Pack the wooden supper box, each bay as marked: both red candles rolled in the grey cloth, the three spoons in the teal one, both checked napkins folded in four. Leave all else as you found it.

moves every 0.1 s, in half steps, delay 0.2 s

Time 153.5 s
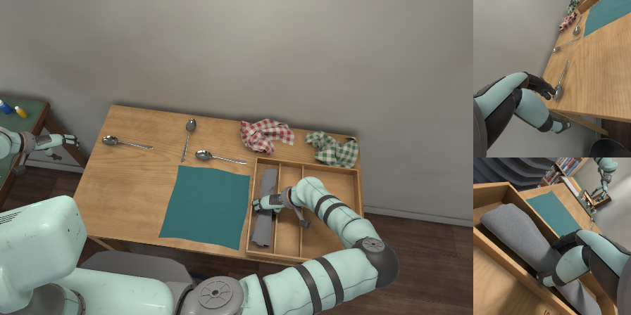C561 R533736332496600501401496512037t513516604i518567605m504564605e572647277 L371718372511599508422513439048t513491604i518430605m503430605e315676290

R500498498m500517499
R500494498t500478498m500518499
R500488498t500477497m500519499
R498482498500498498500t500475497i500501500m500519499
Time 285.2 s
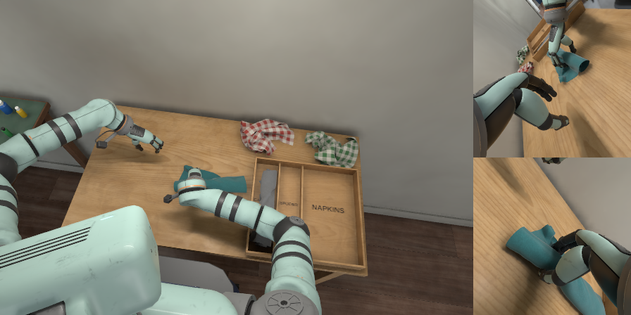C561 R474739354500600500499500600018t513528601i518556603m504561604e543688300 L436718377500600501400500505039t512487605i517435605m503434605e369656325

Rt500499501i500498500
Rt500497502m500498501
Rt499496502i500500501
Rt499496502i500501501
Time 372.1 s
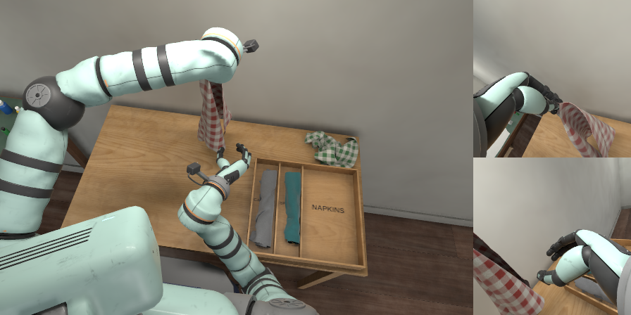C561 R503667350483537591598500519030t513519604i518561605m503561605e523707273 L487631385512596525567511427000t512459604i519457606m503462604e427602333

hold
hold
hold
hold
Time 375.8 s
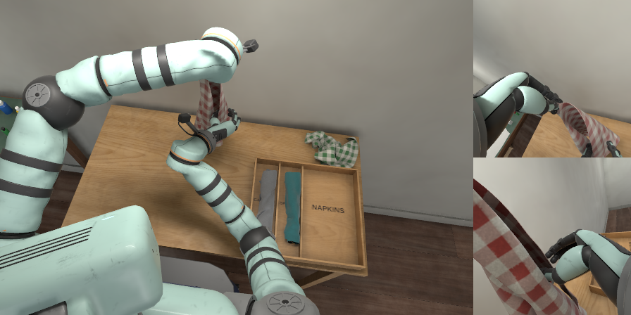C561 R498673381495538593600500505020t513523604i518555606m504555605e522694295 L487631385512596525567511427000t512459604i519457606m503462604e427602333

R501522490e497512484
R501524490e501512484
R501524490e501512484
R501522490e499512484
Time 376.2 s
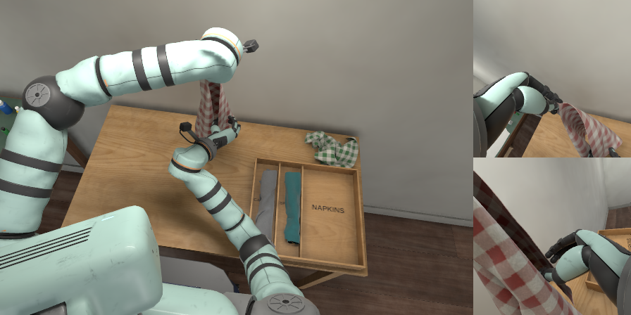C561 R498679379495538592600500505020t513523604i518555606m504555605e521697290 L487631385512596525567511427000t512459604i519457606m503462604e427602333

R501522490e499510484
R501518490e501508486
R501514490e501506488
R501510494e499506492
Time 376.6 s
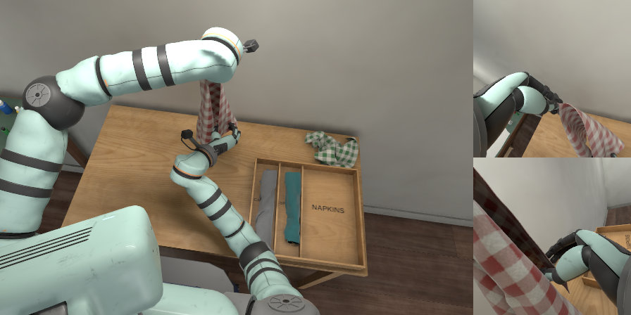C561 R499685378495538592600500505020t513523604i518555606m504555605e521700286 L487631385512596525567511427000t512459604i519457606m503462604e427602333

R500504496
hold
hold
hold
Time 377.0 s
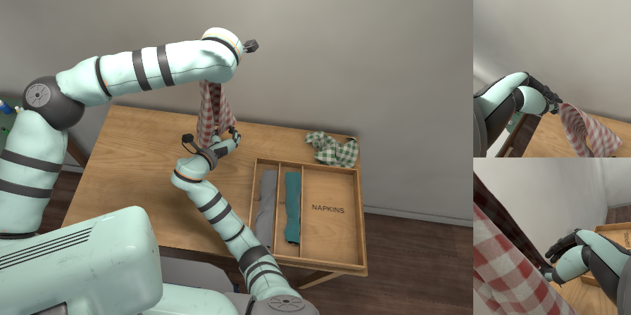C561 R499686377495538592600500505020t513523604i518555606m504555605e521701285 L487631385512596525567511427000t512459604i519457606m503462604e427602333

hold
hold
hold
hold
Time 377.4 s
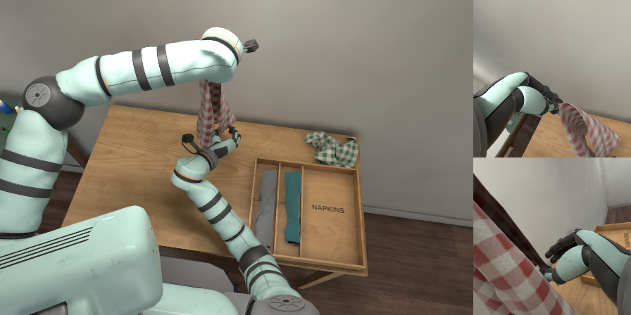C561 R499686377495538592600500505020t513523604i518555606m504555605e521701285 L487631385512596525567511427000t512459604i519457606m503462604e427602333

hold
hold
hold
hold
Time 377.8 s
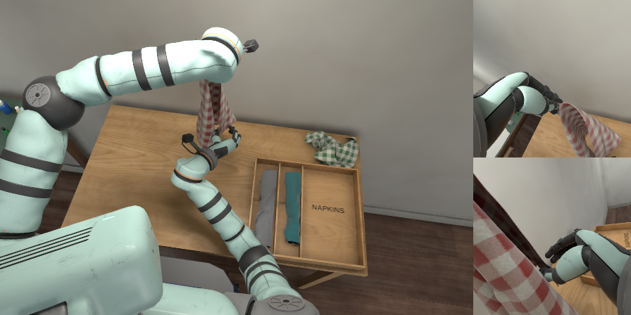C561 R499686377495538592600500505020t513523604i518555606m504555605e521701285 L487631385512596525567511427000t512459604i519457606m503462604e427602333

hold
hold
hold
hold
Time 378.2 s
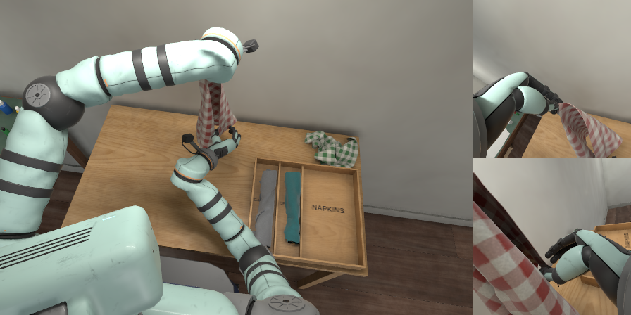C561 R499686377495538592600500505020t513523604i518555606m504555605e521701285 L487631385512596525567511427000t512459604i519457606m503462604e427602333

hold
hold
hold
hold
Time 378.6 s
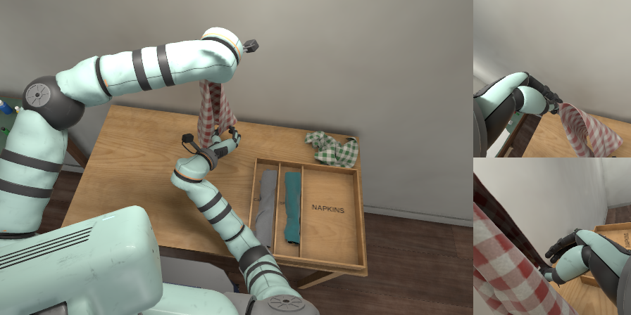C561 R499686377495538592600500505020t513523604i518555606m504555605e521701285 L487631385512596525567511427000t512459604i519457606m503462604e427602333

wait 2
R499500494
R499504488
R501504486
R501504486
R499504486
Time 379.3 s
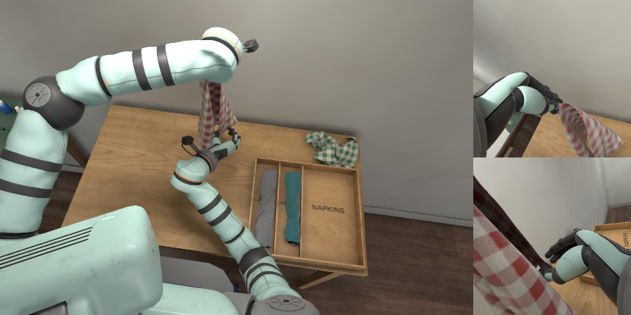C561 R499687376495538592600500505020t513523604i518555606m504555605e521701284 L487631385512596525567511427000t512459604i519457606m503462604e427602333

R499504488
hold
hold
hold
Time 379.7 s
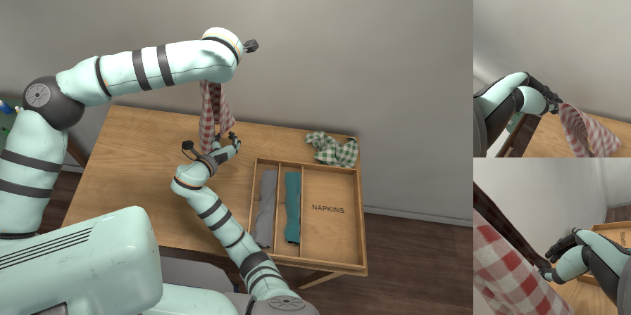C561 R499689373495538592600500505020t513523604i518555606m504555605e522703282 L487631385512596525567511427000t512459604i519457606m503462604e427602333

hold
hold
hold
hold
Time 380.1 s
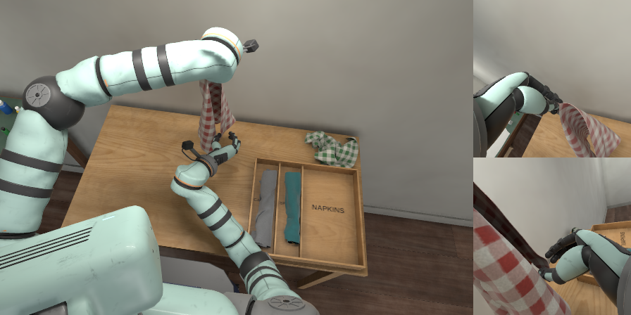C561 R499689373495538592600500505020t513523604i518555606m504555605e522703282 L487631385512596525567511427000t512459604i519457606m503462604e427602333

hold
hold
hold
hold
hold
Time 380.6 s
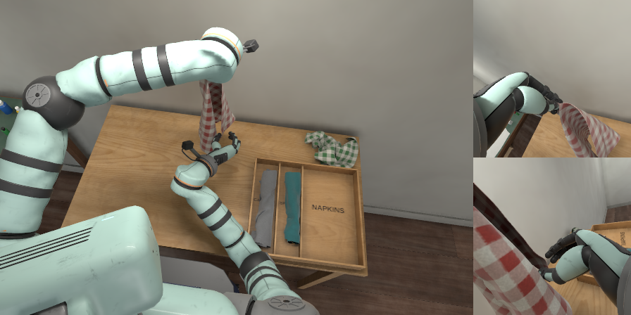C561 R499689373495538592600500505020t513523604i518555606m504555605e522703282 L487631385512596525567511427000t512459604i519457606m503462604e427602333

hold
hold
hold
hold
hold
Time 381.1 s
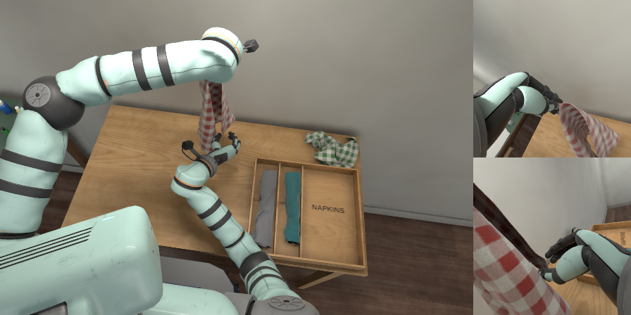C561 R499689373495538592600500505020t513523604i518555606m504555605e522703282 L487631385512596525567511427000t512459604i519457606m503462604e427602333

hold
R498496498i500499500
R496494498t500506499i500496499m500499500
R496492498t500502500i500497500
Rt500506499i500496499
R498496498t501514495i500490496m500495498
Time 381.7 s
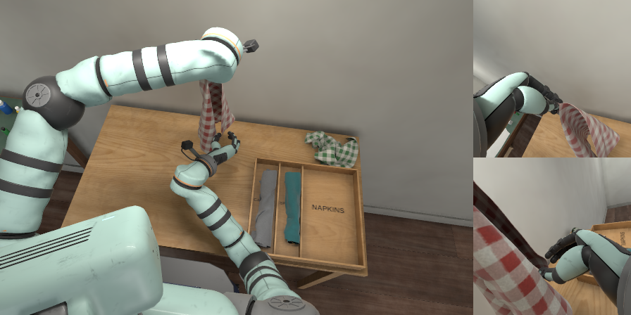C561 R498688373495538592600500505015t513526604i518553605m504555605e521703282 L487631385512596525567511427000t512459604i519457606m503462604e427602333

Rt499500500i500499500m500500501
R498496498t500506498i500495499m500497499
Rt499493503i500506502m500500501
Rt500499501i500501500m500499500
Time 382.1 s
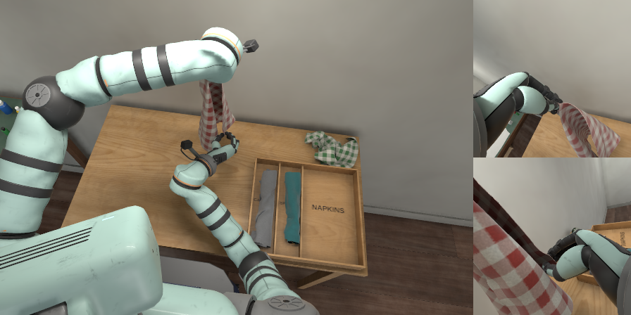C561 R498688373495538592600500505005t513532602i518548604m504553605e521703282 L487631385512596525567511427000t512459604i519457606m503462604e427602333

Rt500494502i500505501
hold
Rt500500501i500500501m500499501
R498496498t500504500i500497500m500496500
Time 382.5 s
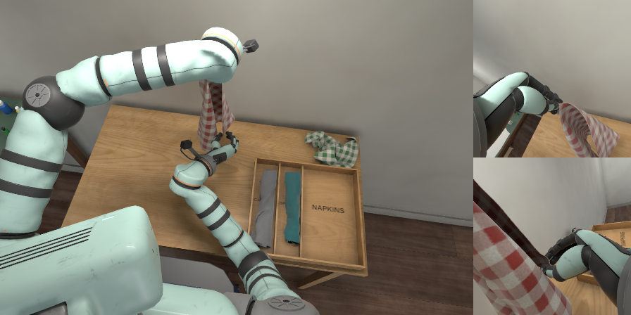C561 R498688373495538592600500505011t513528604i518551605m504552605e521703282 L487631385512596525567511427000t512459604i519457606m503462604e427602333

R496496500t500505500i500496500m500495500
R494496499t500505500i500495500m500495500
R494496497t500504500i500496500m500495500
Rt500504500i500495500m500495500
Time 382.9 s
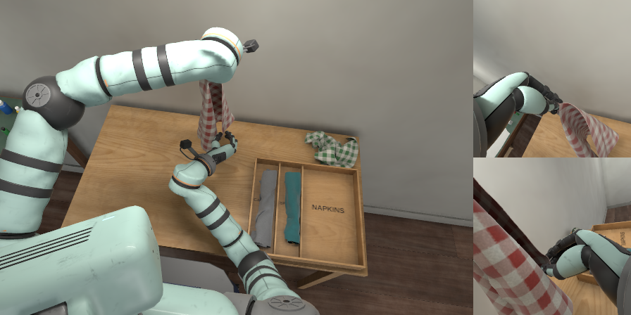C561 R497688374495538592600500505005t513531604i518549605m504548605e521702282 L487631385512596525567511427000t512459604i519457606m503462604e427602333

Rt500505500i500495500m500495500
Rt500505500i500495500m500495500
Rt500506500i500493499m500495500
Rt500509498i499494498m500497499
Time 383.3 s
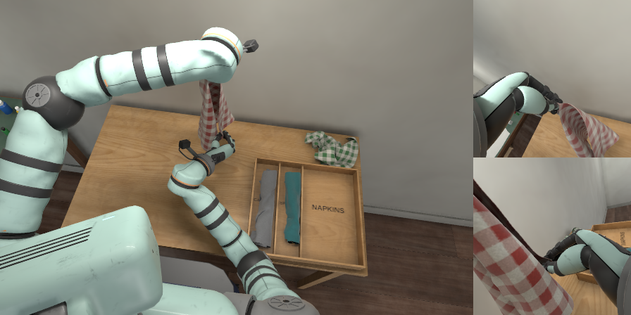C561 R497688373495538592600500505000t513534605i518545606m503542606e520702282 L487631385512596525567511427000t512459604i519457606m503462604e427602333

Rt502520492i498487494m501494496
Rt504532485i497480490m501489493
Rt505535482i497477488m501488493
Rt505534483i498477488
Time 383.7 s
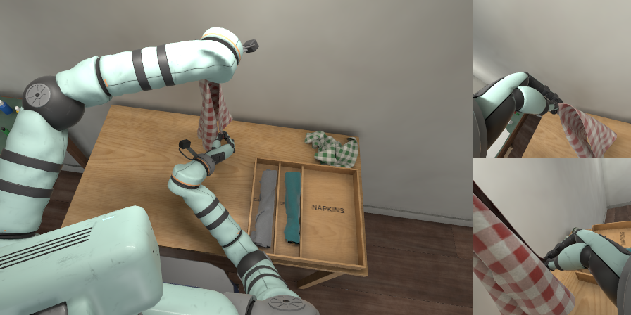C561 R497688374495538592600500505000t512535606i517543606m504541606e520702282 L487631385512596525567511427000t512459604i519457606m503462604e427602333

hold
Ri497480489
hold
hold
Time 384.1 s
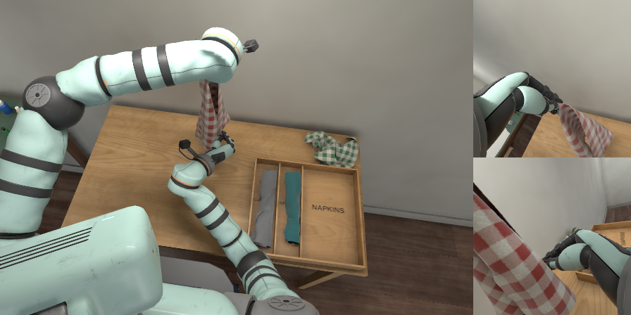C561 R497688374495538592600500505000t511538605i518541605m503540606e520702282 L487631385512596525567511427000t512459604i519457606m503462604e427602333

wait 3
R504496496500492500500 L496500496498502500500
R510496497500482500500 L492502495498506500500
R514496495500478500500 L492502495498508502500
R514494495498476500500 L492504495498510502500
R516494495498476500500 L490504495498508500500
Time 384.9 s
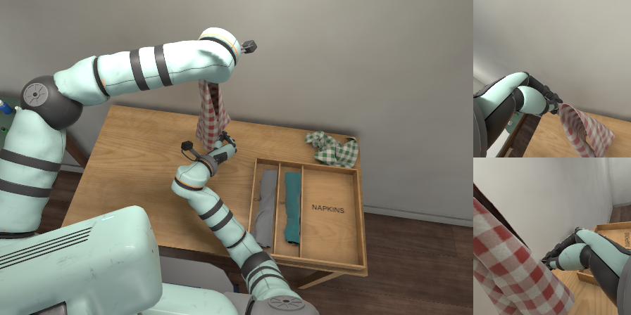C561 R498688373487538592599500514000t511539605i518542605m503541606e527703281 L486632385513596524565510424000t512459604i519457606m503462604e425603334

R516496495500478500500 L489506493498508502500
R516494495500478498500 L486506495498508502500
R516494495498478498500e544498484 L486506495498508500500
R518494496498478500500e534502477 L487506493498510500500
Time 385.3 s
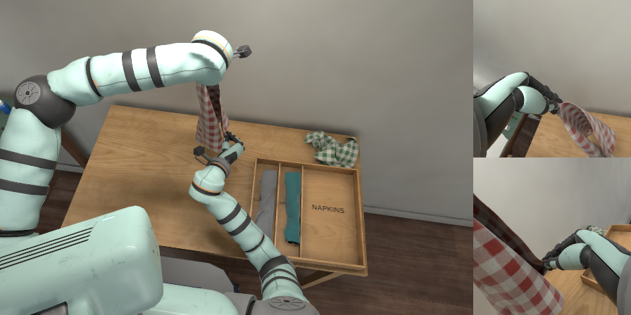C561 R501687372471539588595500531000t512539605i518542605m503540605e539703279 L484634384513597521559510420000t512459604i519457606m503462604e421604335

R519492494500478500500e536500479 L485508493498510502500
R515492493500478500500e543494486 L483510492498508502500
R514492495500476500500e553486493 L482508494498508502500
R514492495500476500500e556482497 L484508495498508502500
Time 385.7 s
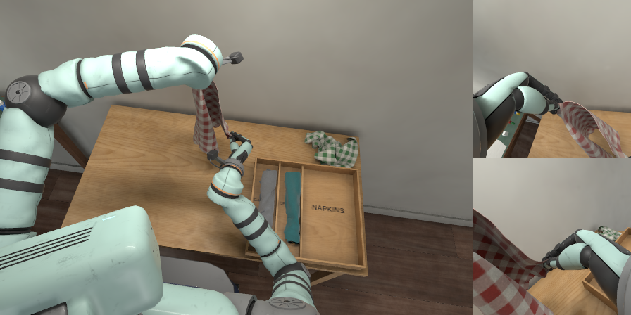C561 R505686371457540581588500547000t511539605i518542606m503540605e547703275 L481636383514597519554509416000t512459603i519457606m503462604e415606336

R512494495498478498500e556478499 L485508493498508500500
R509492495496478496500e554472505 L483510490498512502500
R507488495493478493500 L479510492498512502500
R507488493493476489500 L479512490498512502500
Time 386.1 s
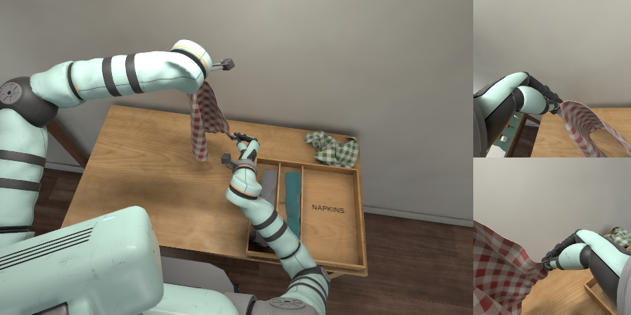C561 R507686371446541574580500560000t511539605i518542606m503540605e556700274 L479639382514597517549508413000t512459603i519457606m503462604e411608337

R507488491493476489500 L477512490498514502500
R507486491493478491500 L477512490498514504500
R505486490493478489500 L475514488498514504500
R505484490491476489500 L473514488498512502500e464526501
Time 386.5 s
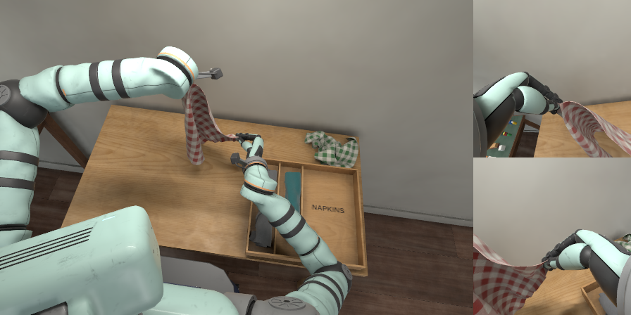C561 R509684369436549559567498574000t512539605i518542605m503540605e570690276 L474642380514598514538508408000t512458603i519457606m503463604e403612338

R505484490491476489500 L473514488498512502500e470528501
R503484490493478489500 L475516488498514502500
R501486488493478491500 L475518486498514502500
R501484490493478491500 L475514484498512504500
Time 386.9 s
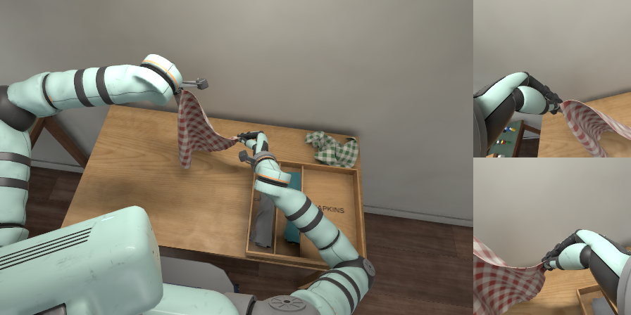C561 R510681367431556546555498584000t512539605i518542606m503540605e577682277 L469645378513598512530507405000t512458603i519457606m503463604e397616338

R499484490493478489500 L477514484498512504500
R497484488493482485500 L479516484498512502500
R495486488494486481500 L479516484498510504500
R495486488496488480500 L477516484500510504500
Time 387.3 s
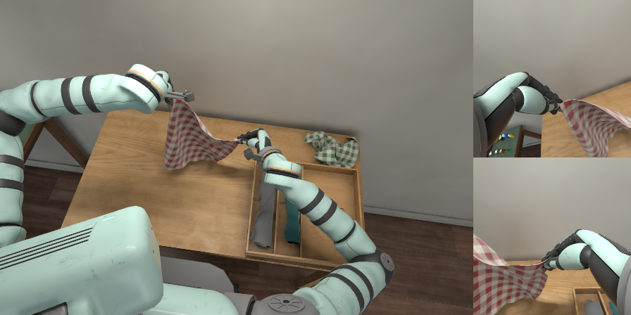C561 R510679364430564531540499592000t512538605i518542606m503540605e584673280 L464650375512599509520507402000t512458603i519456606m503463604e390620337

R495484486496490478500 L478518482500510504500
R491484485496490478500 L478518480498510504500
R491484485496488480500 L480518478498510504500
R491484485496488480500 L480518478498510504500
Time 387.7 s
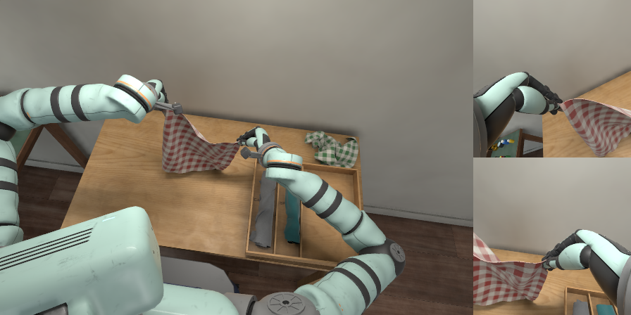C561 R510677361439576522530497595000t513538605i518543606m503539605e586663285 L459655371510599508511507401000t512458603i519456606m503464603e382624335

R491484483496490480500 L482518478498508504500
R492486481496490480500 L482518476498508504500
R492488481496488480500 L484518474498510504500
R492488479496488478500 L486516473500510504500
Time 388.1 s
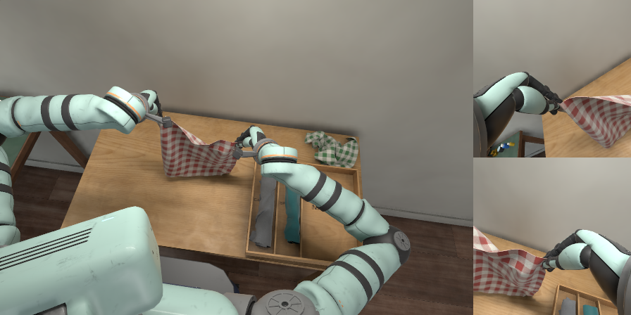C561 R508674357450586514522496598000t514538605i518544606m503537604e586656289 L454660367508600506504506400000t512458603i519456606m503464603e377627333

R492488477496490478500 L489516471500510504500
R491490471496494478500 L491516467500508504500
R489490467496498476500 L491518461500506504500
R489492461498502476500m500496498 L492518455498506502500
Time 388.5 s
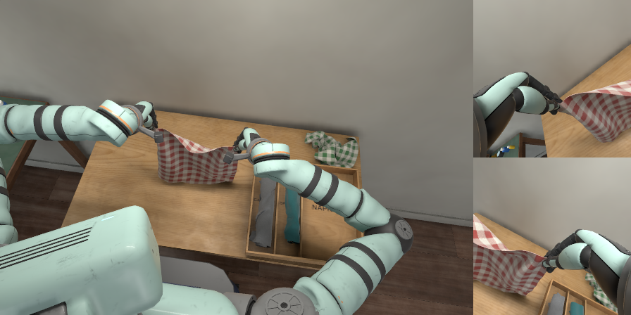C561 R507673353464593509513496599000t514540605i518545606m504533602e585650294 L451664361505600505496505400000t512458603i519456606m503464603e373629332

R488494455498502476500m500498499 L490516453498506502500
R488494455496500476500 L490514453500504504500e494508497
R490494457496500476500 L492514455500504504500
R491494463498502474500 L495512461500506504500
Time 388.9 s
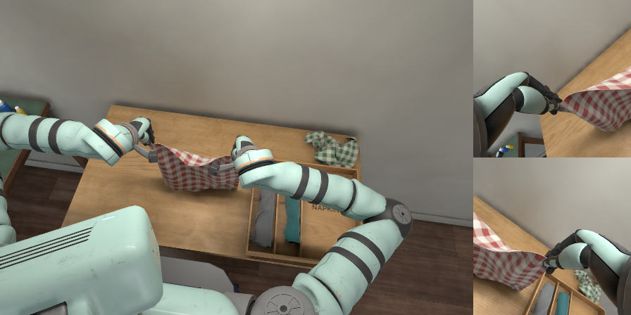C561 R505672344482598507513495599000t514540604i518546607m504531601e581642300 L449668352503600505492505400000t512458603i519456606m503464603e371630331

R492494473498502476500 L497508472500506504500
R495496486497500486500 L497502484
hold
hold
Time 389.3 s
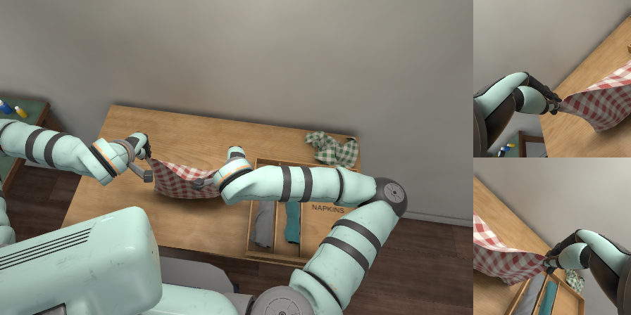C561 R504671338499600506513494599000t514541604i518546607m504531600e576635306 L448671345501600505488505401000t512458603i519456606m503464603e371630330

hold
hold
hold
hold
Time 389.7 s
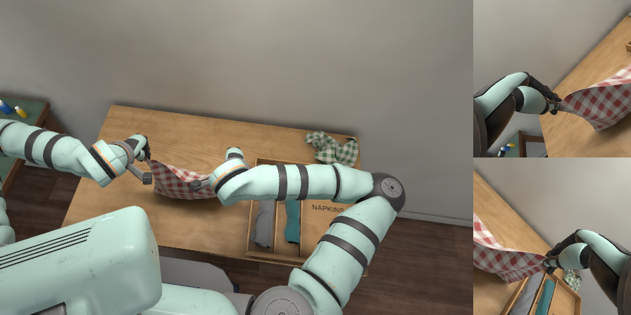C561 R504671337500600505513495599000t514541604i518546607m504531600e575634307 L448671344501600505488505401000t512458603i519456606m503464603e371630330

hold
hold
hold
hold
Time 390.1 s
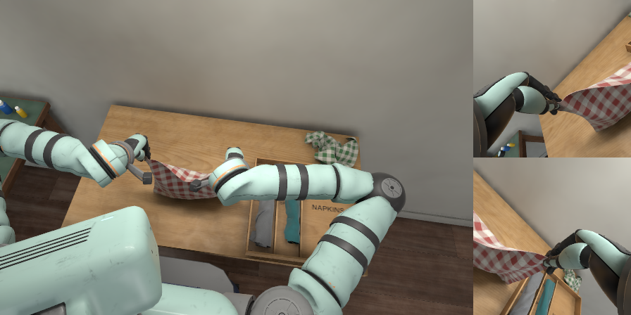C561 R504671337500600505513495599000t514541604i518546607m504531600e575634307 L448671344501600505488505401000t512458603i519456606m503464603e371630330

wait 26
R502500498498502500500 L498502498
R504504498496502500500 L496506500498500502500
R504506498496500500500 L494508499496502502500
R504508498496500500500 L492508499496502500500
